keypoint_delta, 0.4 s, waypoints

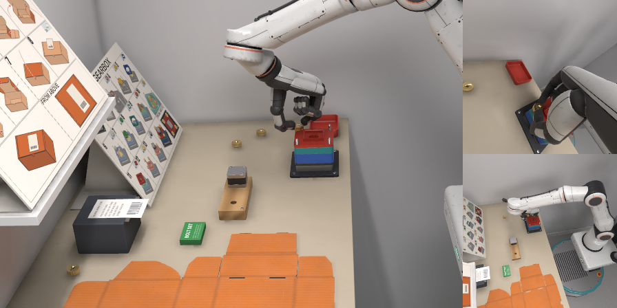R 97 793 1714, 3 100 3, 88 -4 46, 7, tips 25 46 154, 25 85 157, 9 64 89, -14 60 80, -31 59 72. Base. Camera 1677, -4 44 90, 100 9 0

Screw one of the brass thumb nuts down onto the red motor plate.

R497502505508500509496500466t500508497i501493496m500500500r500500499l501500500 B500500500
